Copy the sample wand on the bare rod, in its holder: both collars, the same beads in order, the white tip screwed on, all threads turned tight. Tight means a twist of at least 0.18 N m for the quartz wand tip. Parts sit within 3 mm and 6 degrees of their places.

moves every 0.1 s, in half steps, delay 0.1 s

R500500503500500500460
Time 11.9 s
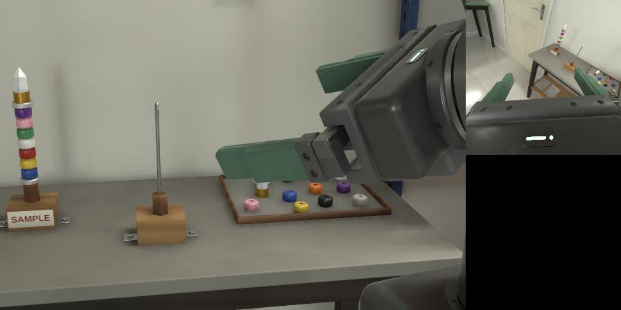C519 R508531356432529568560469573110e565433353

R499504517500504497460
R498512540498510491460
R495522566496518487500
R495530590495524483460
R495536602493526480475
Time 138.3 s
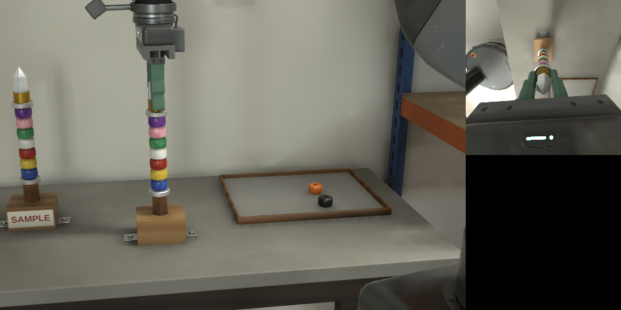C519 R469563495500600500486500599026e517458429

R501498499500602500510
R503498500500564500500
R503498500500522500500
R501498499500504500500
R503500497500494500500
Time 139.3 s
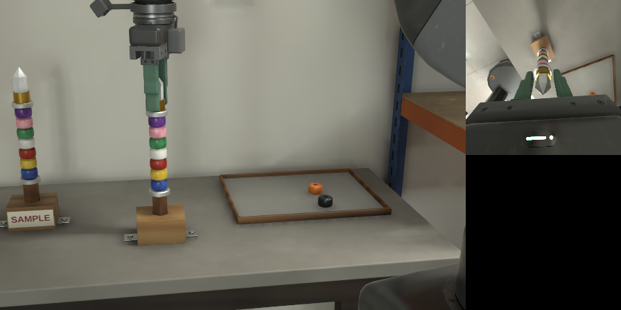C519 R469563495500600500506500600036e517458429

R503498500500400500500
R504498499500400500500
R503498497500400500500
R501498499500398500500
R501498499500398500500
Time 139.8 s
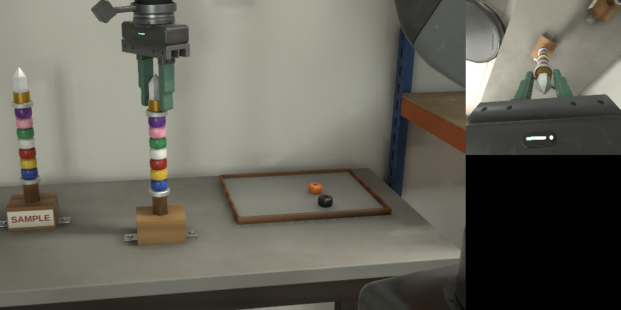C519 R469563495500600500422500563036e517458429

R503500500500400500500
R504498499500400500500
R503498497500400500500
R501498499500398500500
R501498499500398500500
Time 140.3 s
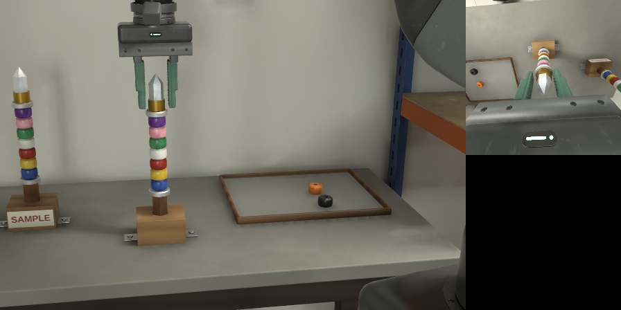C519 R469563495500600500404500473036e517458429

R503498500500400500500
R503498500500400500500
R501498499500400500500
R503498497500400500500
R503498497500398500500
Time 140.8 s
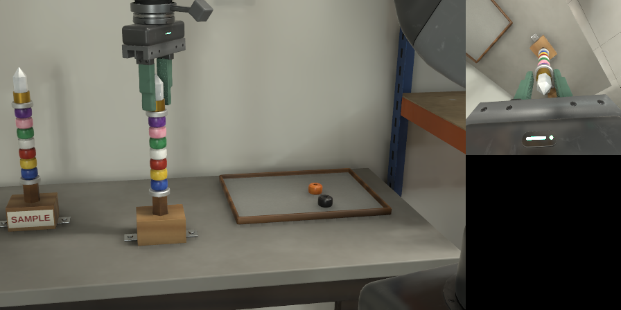C519 R469563495500600500466500406036e517458429

R501498499500398500500
R501498499500406500500
R503498500500442500500
R503498500500480500500
hold
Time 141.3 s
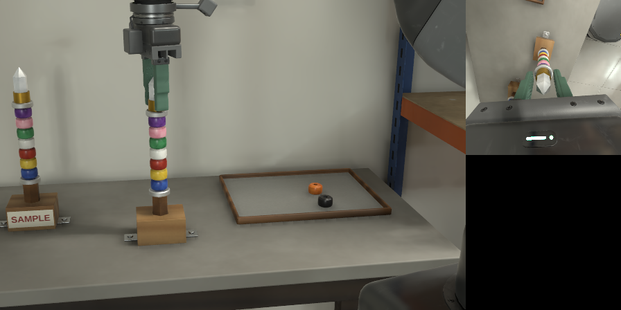C519 R469563495500600500546500411036e517458429

R503498497501500501464
hold
hold
hold
hold
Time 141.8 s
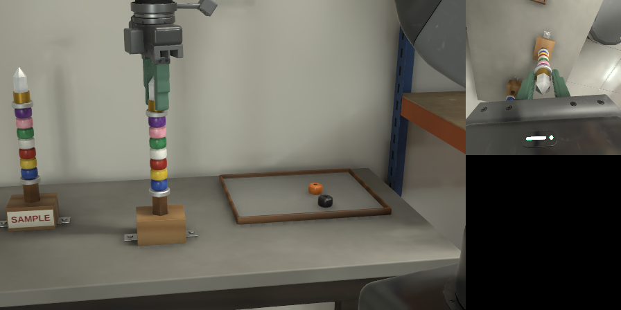C519 R469562495500600500548500412026e517458429

hold
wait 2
R501500499500542500500
R501500499500586500500
R501500499500602500500
R503500500500602500500
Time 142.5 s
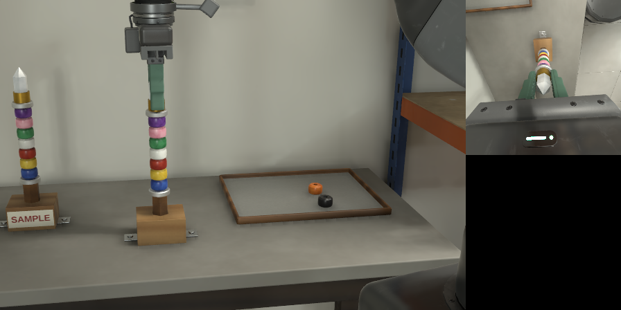C519 R469562495500600500508500400026e517458429

R503500500500600500500
R503500500500602500500
R501500499500602500500
R501500499500602500500
R501500499500602500500
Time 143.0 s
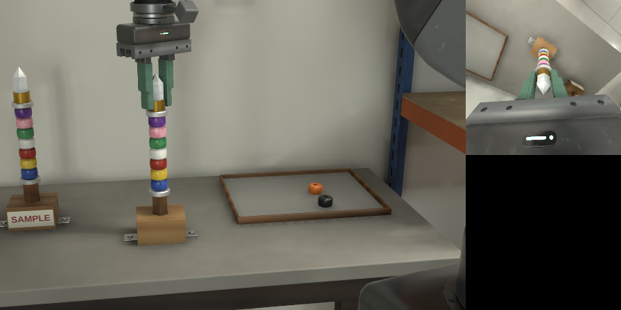C519 R469562495500600500423500436026e517458429

R504500499500602500500
R504500499500602500500
R503500500500602500500
R503500500500602500500
R503500500500602500500
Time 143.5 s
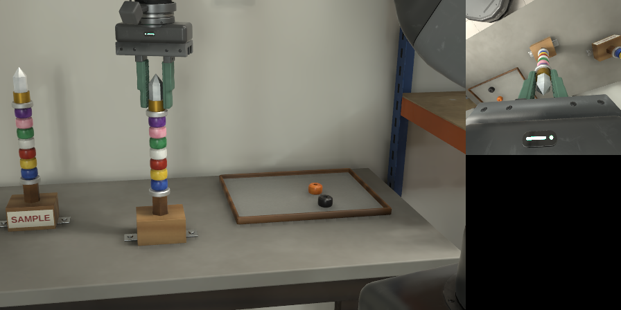C519 R469563495500600500403500525026e517458429

R504500499500604500500
R503500497500598500500
R503500497500560500500
R501498499500522500500
hold
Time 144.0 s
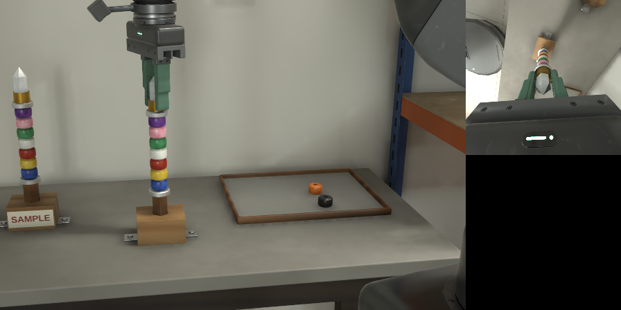C519 R469563495500600500446500584026e517458429

hold
R503498500500500500519
hold
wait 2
R503498497
hold
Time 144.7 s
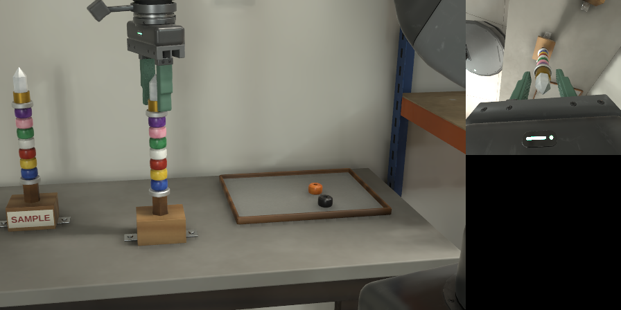C519 R469563495500600500447500585045e517458430

R501496499
R501480499
R501458499
R503432497
R506414495500500500540
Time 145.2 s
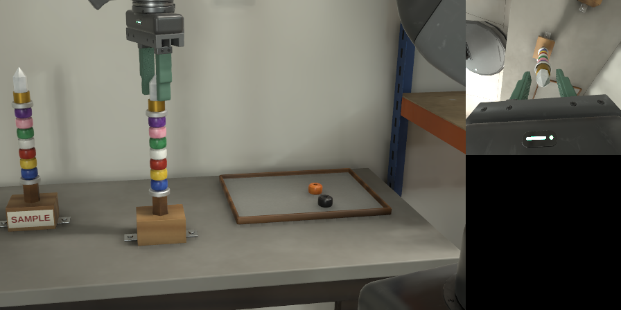C519 R469557495500600500447500585045e518457428

R522418480500500500540
R540434458500500500540
R555458442500500500540
R560478435500500500540
R552490445500500500538
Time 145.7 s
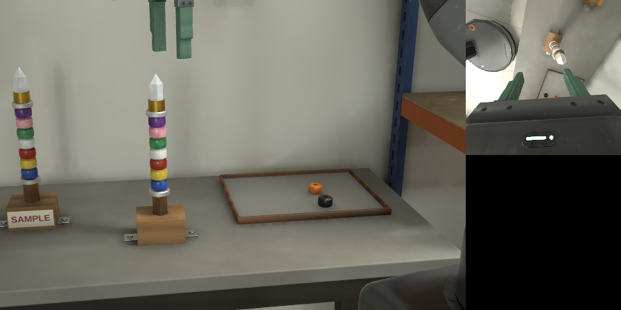C519 R478540485500600500447500585082e528446418

R537494461
R519498480
R507498493
hold
hold
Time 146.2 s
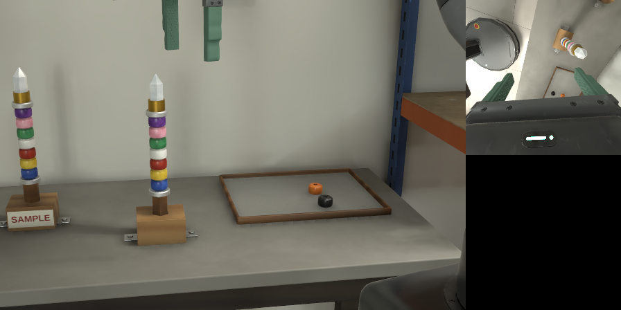C519 R484539478500600500447500585110e535440411

hold
hold
hold
hold
hold
